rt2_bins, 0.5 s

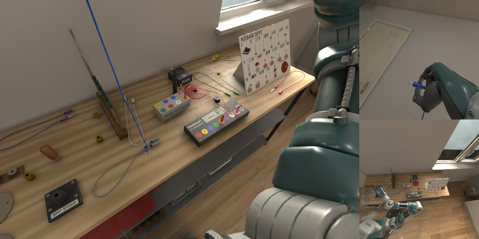R 416 -27 639, 66 55 -51, 46 24 85, 2, tips 18 34 106, 19 56 108, 7 45 62, -10 44 55, -22 42 50. Base. Camera 120 -43 596, 57 -33 -76, -51 -86 0

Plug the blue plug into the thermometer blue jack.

0 130 115 108 127 130 125 255 128 128 128 128 128 128 128 128 128 128 128 128 128 128 128 128 128 128
